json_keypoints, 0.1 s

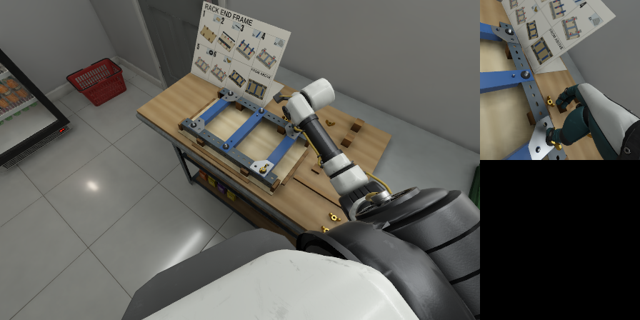R 484 -463 105, 0 0 -100, 89 -46 0, 50, tips 18 11 124, 24 76 125, 6 76 125, -10 40 66, -21 39 60. Base. Head -26 57. Camera 54 -35 709, 48 -23 -84, -44 -90 0
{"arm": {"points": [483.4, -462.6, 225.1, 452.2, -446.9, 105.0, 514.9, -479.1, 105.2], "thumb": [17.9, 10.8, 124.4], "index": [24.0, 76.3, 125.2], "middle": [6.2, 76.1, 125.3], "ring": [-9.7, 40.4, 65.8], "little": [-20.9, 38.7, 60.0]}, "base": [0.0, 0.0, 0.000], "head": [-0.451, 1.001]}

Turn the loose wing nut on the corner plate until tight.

{"arm": {"points": [484.7, -475.3, 225.5, 456.3, -463.7, 105.5, 513.4, -487.5, 105.6], "thumb": [17.9, 19.8, 124.4], "index": [23.5, 77.2, 125.3], "middle": [6.1, 76.5, 125.2], "ring": [-9.8, 40.4, 65.6], "little": [-20.7, 38.7, 60.1]}, "base": [0.0, 0.1, 0.000]}
